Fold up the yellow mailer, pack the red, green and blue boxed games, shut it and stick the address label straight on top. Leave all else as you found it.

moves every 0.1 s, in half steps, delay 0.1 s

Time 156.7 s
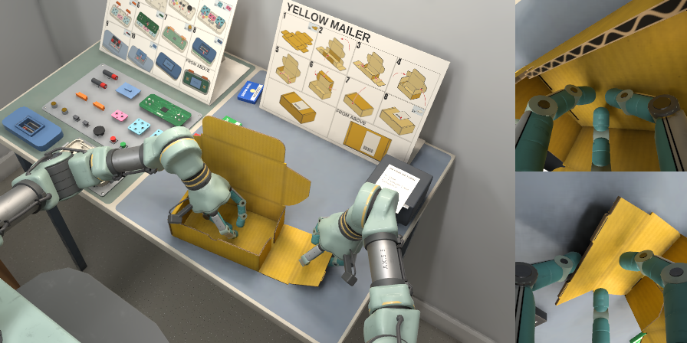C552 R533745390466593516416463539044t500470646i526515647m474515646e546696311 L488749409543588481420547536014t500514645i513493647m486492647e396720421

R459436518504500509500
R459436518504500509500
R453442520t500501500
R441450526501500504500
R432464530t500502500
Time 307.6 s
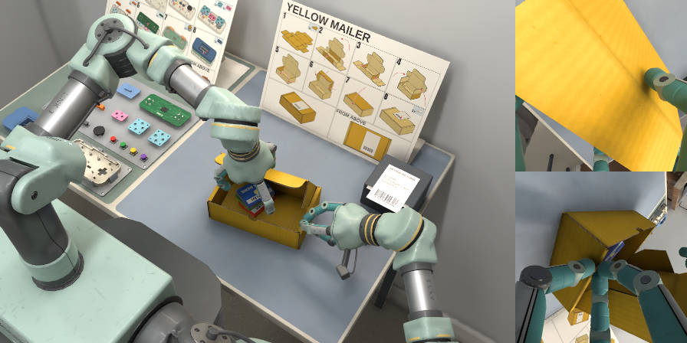C552 R529734402431555547455416530001t500486645i506501646m494501646e565714305 L500715412513597520555476580102t500557647i552470647m448470647e437652443

R514482501t500502501 Lt500502500
hold
Rt500504501
Rt500504501
Rt500505500
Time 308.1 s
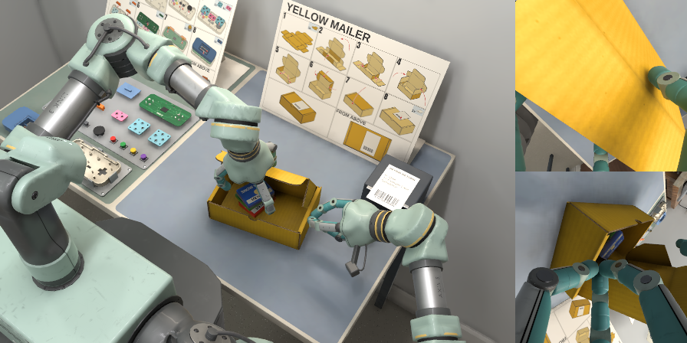C552 R532731402431555547455416530001t500488646i507502647m494502648e566712305 L500715412513597520555476580104t500560646i552470647m448470647e437652443

Rt500506499
Rt500505498i493497497m507497496
Rm507496496
Ri492496497 L496496499
Rt500504498i493496496
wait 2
R499498512503480505500i493497496 L500500492500494498500t500499500
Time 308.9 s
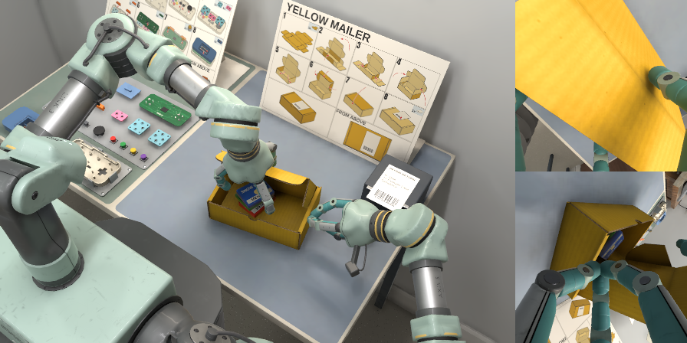C552 R532731402431555547455416530000t500492647i506503648m494503648e566712305 L500715412513597520555476580105t500561646i552470647m448470647e437652443

R501498525504462509500 L503500486502486498500
R497494532504462509500i494497496 L504504480502480498500
R492492529m506496496 L504504480502478498500
R484492519 L502506480502480498500
R481494510 L502506482502482498500t500499501
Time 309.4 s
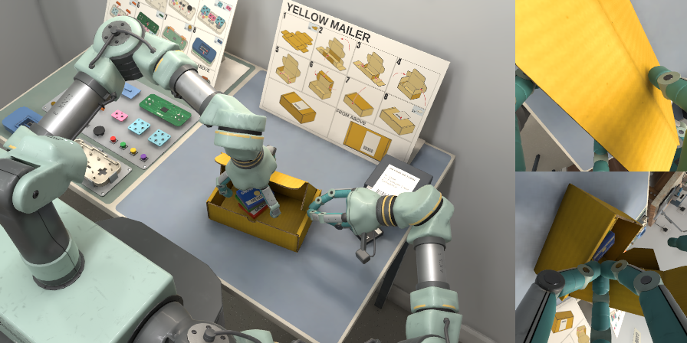C552 R532731407420550534454413520000t500492647i506503647m494503648e566711318 L502716410512597523544475586104t500560646i552470647m448470647e440652441

R483496504 L499506485502488498500
R487498503 L498504491t500498501
L494506490498498500500
R493498503 L494506490t500497500
L492508488496500501500
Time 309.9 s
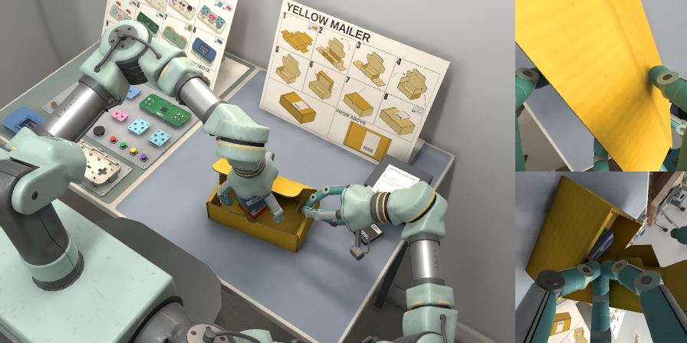C552 R529731408421550534454414520000t500492647i506503647m494503648e565712319 L502718407511596524538474589105t500561647i552470647m448470647e444653439

Ri494497497 L491508486
R500496498m505497497 L491512484498500502500
R503496497i495497497 L491512484498500502500
R510496494 L491514486t500498499
R514498491 L492514488496500501500
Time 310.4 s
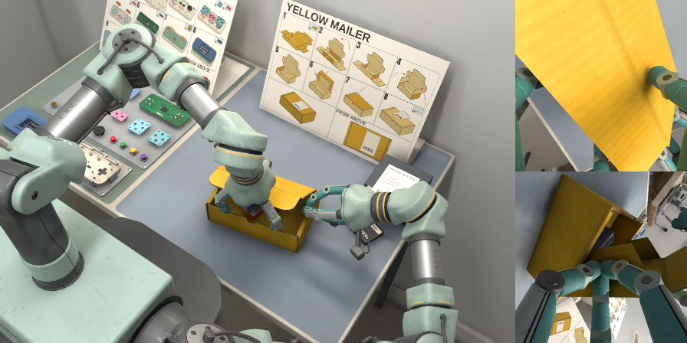C552 R530731408421550534454414520000t500492647i507503647m494503648e565712319 L500720404510597523538475589104t500560647i552470647m448470647e445655439

R512498492 L494510490
hold
hold
Lt500498501
Rt500503498
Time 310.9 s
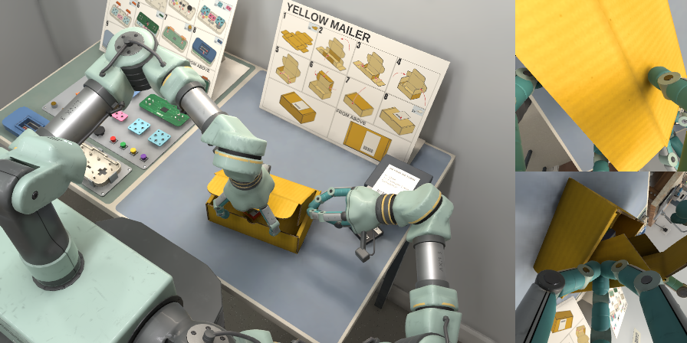C552 R532731407421550534454414520000t500492647i507503647m494503648e566711318 L500722402510597521538477590104t500560646i552470647m448470647e445657439

R497498495 L497498497
R494502482498502498500t500500499i499499498m501499498 L493500494500502502500
R489508465499502494500t500494499i506503499m494503499 L492502488498504502500
R483512453498502491500t500491499i511506499m489506499e501508455 L489508483496504501500
R484514451497502493500t500492500i510506500e500510455 L488514479496502501500
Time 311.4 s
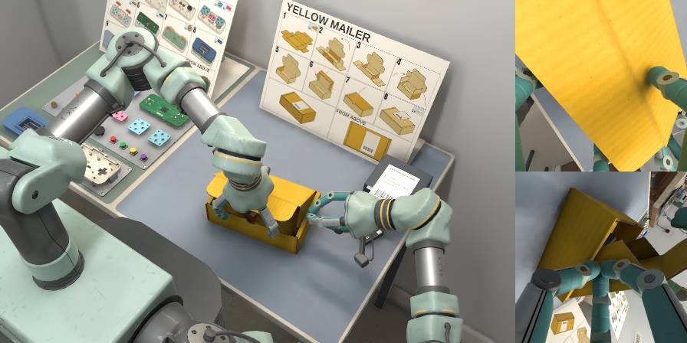C552 R531732403422552534452415521004t500488646i509504646m492504646e566711315 L499722401509597521539478589104t500560647i552470647m448470647e446657439

R485512466497502495500i506504501 L486520479493502503500
R491508486 L488524479491500504500
Rm499501500 L489522483489500504500
R496500501 L492518488491500504500
Ri499500500m501500500
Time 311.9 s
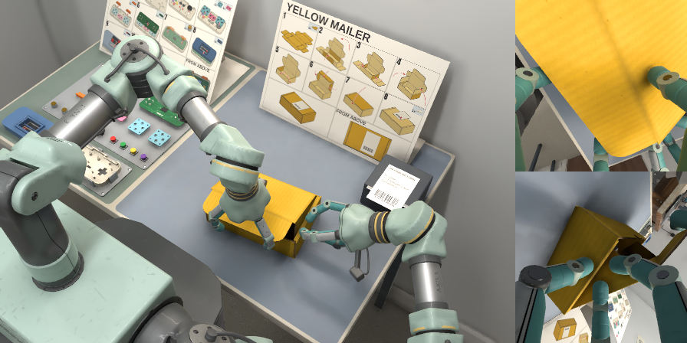C552 R529735398424555535450416523022t500482646i517509647m483509646e566713309 L497727397507599515540483590104t500560647i552470647m448470647e447661440

hold
R497498497 L497500497
Rm501500500
hold
R496498499 L498498500498500500500m500501500
R486500489500504500500 L496496499496502501500
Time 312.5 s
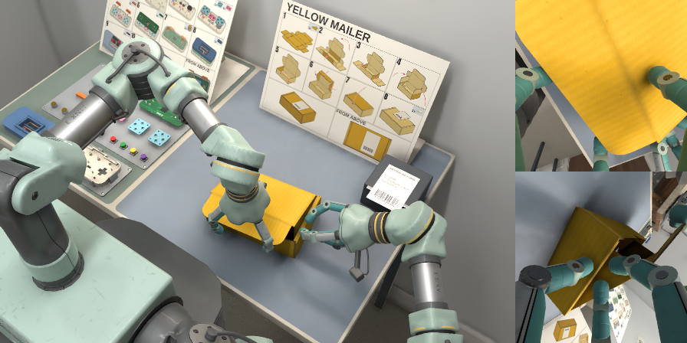C552 R529735398424555535450416522020t500482646i516509647m484509646e566713309 L497728396506599514541485590104t500560647i552470647m448470647e447663440

R478502479500508500500 L496494499493504503500
R478506481500508500500 L494492501491506504500
R484506490 L494492499491508504500
R492512498 L494494501491506504500t500497500
R496516501 L496496501
